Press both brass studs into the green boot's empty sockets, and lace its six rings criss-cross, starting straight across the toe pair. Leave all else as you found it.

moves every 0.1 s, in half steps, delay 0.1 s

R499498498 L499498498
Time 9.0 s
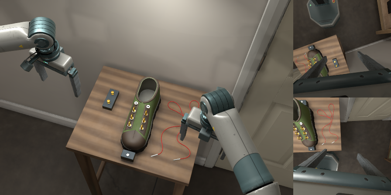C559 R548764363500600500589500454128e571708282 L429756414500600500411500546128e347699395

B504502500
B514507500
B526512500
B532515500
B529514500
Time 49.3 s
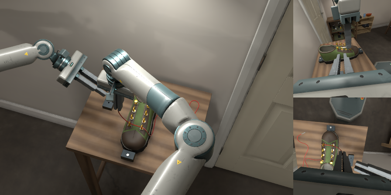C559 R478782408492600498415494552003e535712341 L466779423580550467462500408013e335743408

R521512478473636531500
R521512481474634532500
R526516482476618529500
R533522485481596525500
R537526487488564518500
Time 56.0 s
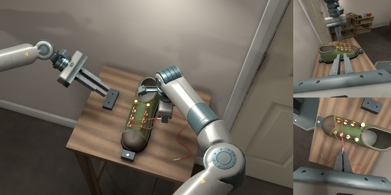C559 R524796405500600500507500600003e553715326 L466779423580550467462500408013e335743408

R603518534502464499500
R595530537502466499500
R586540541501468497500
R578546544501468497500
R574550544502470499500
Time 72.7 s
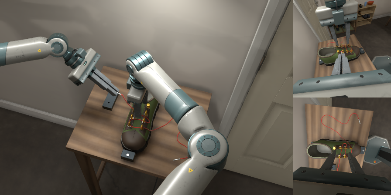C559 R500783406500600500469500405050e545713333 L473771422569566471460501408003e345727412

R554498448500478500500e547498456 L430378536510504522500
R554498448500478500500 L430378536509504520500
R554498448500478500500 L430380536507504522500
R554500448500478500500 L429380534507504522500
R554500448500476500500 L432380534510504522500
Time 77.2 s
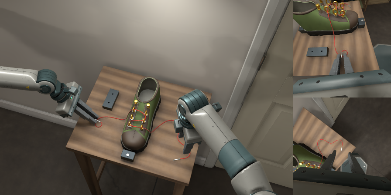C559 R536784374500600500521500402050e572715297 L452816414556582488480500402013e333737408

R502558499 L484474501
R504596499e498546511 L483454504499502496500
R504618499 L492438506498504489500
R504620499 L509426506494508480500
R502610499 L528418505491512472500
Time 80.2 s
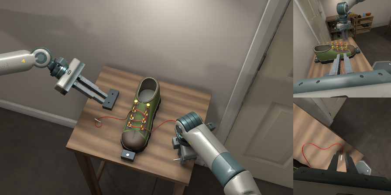C559 R537818375500600500520500402024e571732299 L464782417580550467462500407013e331743406

R499502498
hold
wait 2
R499500498500500500476
hold
hold
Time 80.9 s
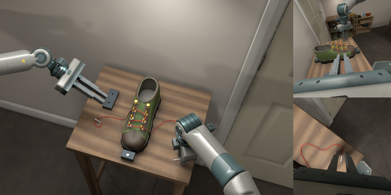C559 R537818375500600500520500402004e571732299 L464782417580550467462500408013e331743406

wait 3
R499480498 L504500495
R497458499500502500500 L508504494
R492424506501512494500 L513508491
R483400511500522490500e489442527 L518510490
R472380519500534483500 L519510489
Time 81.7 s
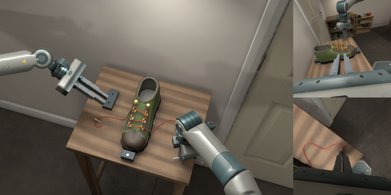C559 R536812375501600500517500401003e571728300 L466783416580550467462500408013e333743407

R463372528500544478500 L519510489
R450378534499552474500 L519512489
R437392543497558471500 L520512491
R421416554493562468500 L522510490
R406440561490564468500 L522510490
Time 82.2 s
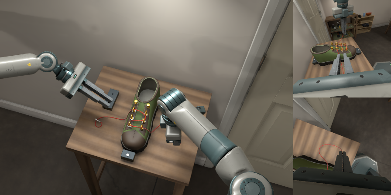C559 R527788382516599496484499401003e561713316 L470785414580550467462500408013e336744408

R399464564491560470500e363464639 L521510488
R397482562492552474500e359462623 L519512489
R407504556496536481500e375474597 L521512488
R419522548499522491500 L521508488
R435534537 L518508488
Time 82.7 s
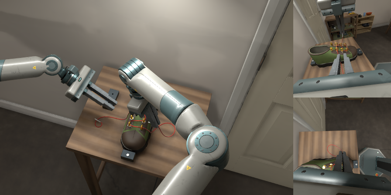C559 R508783395530593482450499413003e535707340 L474788413580550467462500408013e340746409

R450538529 L515506490
R464530522502500499500 L510504493
R473522514
R485512506
hold
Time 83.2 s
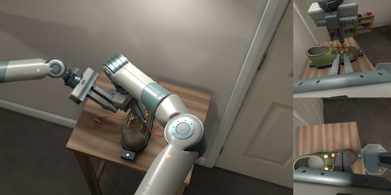C559 R499790400531593481448500415003e527711345 L476789412580550467462500408013e341747409

hold
hold
hold
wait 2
L502496496
R501498497
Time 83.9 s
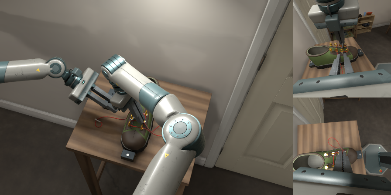C559 R498790400531593481448500415003e527711345 L476789412580550467462500407013e341747409

hold
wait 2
R496500501
R492502506501500502500 L502500496
R485506510503498505500 L504500495
R482510512507494510500 L508502494
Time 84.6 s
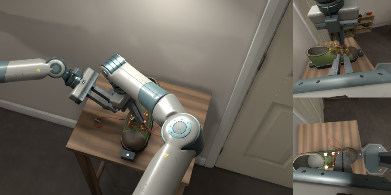C559 R498791401531593481448500415003e526711346 L476789411580550467462500408013e341747409

R482512512511488519500 L516508492
R483514511515486529500 L527514486
R487512509518484536500 L536520482
R488512508520484540500 L541522479
R490508507519484538500 L540524480
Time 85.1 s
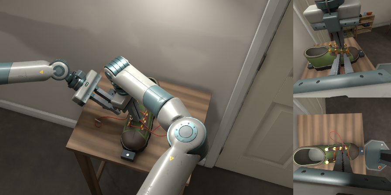C559 R494793404517598491455499411003e535715341 L481792410580550467462500408013e346748410

R491506504516486530500 L536522482
R492502503509492520500 L524514489
L513506491
L504500495
hold
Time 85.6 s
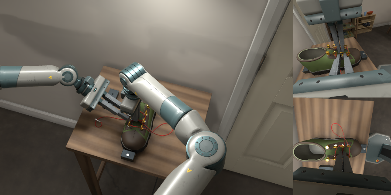C559 R493795405500600500462500408003e542718336 L486795407580550467462500408013e350750410

hold
hold
L501498497500500500487
hold
hold
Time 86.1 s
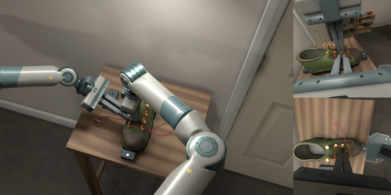C559 R492795405500600499462499408003e542718336 L486795408580550467462500407003e350750410

R501498497502500499500
hold
hold
hold
R502498499500500500510
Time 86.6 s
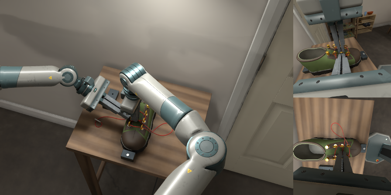C559 R492795405500600500462500408003e542718336 L486795407580550467462500407003e350750410

hold
hold
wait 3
R501486497 L492496503502500503500
R502472496 L483492507504500507500
R502460496 L466480511507498514500
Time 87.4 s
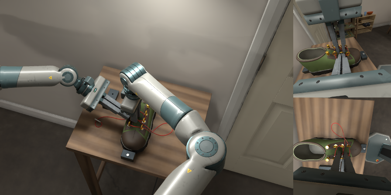C559 R493794405500600500462500408013e542717336 L486795408580551467462500408003e349749410

R499456496501500502509 L455468512509496520500e481426511
R482456502504498509500 L440450514510492529500
R462454509509494520500 L432434517512490535500
R439450517512492533500 L425426517514490539500
R421444522515490543500 L423424518515490540500
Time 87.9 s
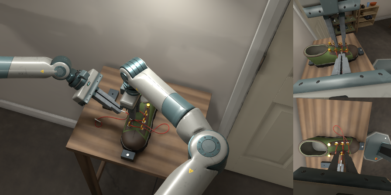C559 R489786406494600502463500407022e543715335 L475787411571565474466500406003e344730412

R410440525515488548500 L426430516514490539500
R410440525518488548500 L437438514511490534500
R423456521515490540500 L455458509507494524500
R438476516511492531500 L476476504
R458498509
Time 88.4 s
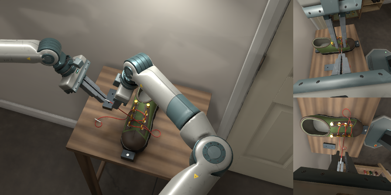C559 R473775411465593511470500404022e545721334 L463775414556581484472501404003e341714411

R475512505 L499496498501500502500
R487512502
hold
hold
hold
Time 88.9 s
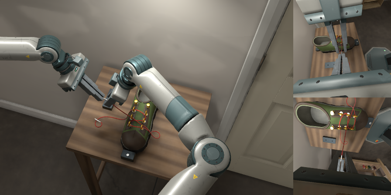C559 R468777412460591512472500404022e544723335 L462775414555582484472501404003e341714411

hold
R501498497500500500478
hold
hold
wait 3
L501498497500500500510
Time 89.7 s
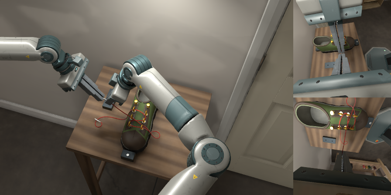C559 R468777412460591512472500404003e544723335 L462775414555582484472501404003e341714411

hold
hold
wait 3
R509502496500506500500 L494486502499500498500
R518506495496516498500 L488478508497502492500
R526508499490544492500 L498486518492506474500
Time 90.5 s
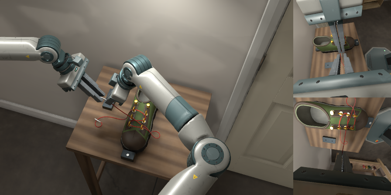C559 R469777412460591512471500404003e545723334 L462774415555582484472500404013e340714411

R528506505482574488500e497460499 L513508530484512455500
R527504511474600484500 L527528540478516440500e473632492
R523500513470618481500 L532538544477516438500
R525498512468628481500 L525530536483510451500
R526498509467634479500 L516518520491504470500
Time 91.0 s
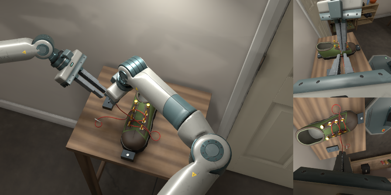C559 R474779414477596516423492436003e541713336 L465777421575558469463499407013e335735409

R528498505465636480500
R524498500464636483500 L503500498
R524502493465636495500 L501498497499500498500
R523508487465636509500
R524510481469636521500
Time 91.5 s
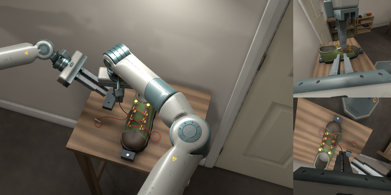C559 R479779415497600503403496525003e530707343 L466779423580550467462500408013e335740408

R521512478471636529500
R521510478473636531500
R520512479474632532500
R526514482476618529500 L501498497
R532520483481596525500
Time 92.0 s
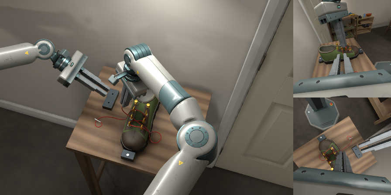C559 R483782412475597496464495593003e540712337 L466779423580550467462500408013e335740408

R539526486488566518500
R540528487493538512500
R538524491498518504500
R529520493
R519512497500502500500
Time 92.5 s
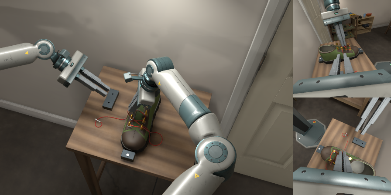C559 R490787410464593500502500600003e548716331 L466779423580550467462500408013e335740408

hold
hold
hold
hold
R508502497501502497500
R516506499500506493500
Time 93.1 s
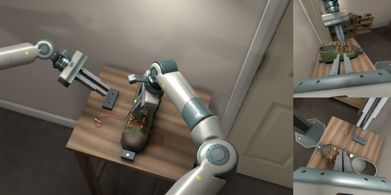C559 R492788410464593500502500600003e549717330 L466779423580550467462500408013e335740408

R522510500499512481500
R523512501498516472500e476466519
R520512501497520463500
R519512499494522458500
R519510499494522458500
